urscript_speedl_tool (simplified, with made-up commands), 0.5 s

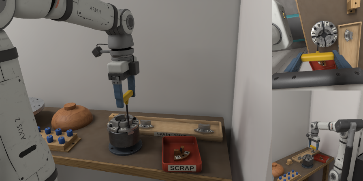R -48 241 638, 0 100 -1, 36 1 93, 81. Camera 438, -2 32 95, 100 8 0

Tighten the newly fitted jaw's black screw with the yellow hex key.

speedl(in_tool([0.006, -0.001, 0.000, -0.01, 0.01, 2.04]), a=5)
rq_move(89)
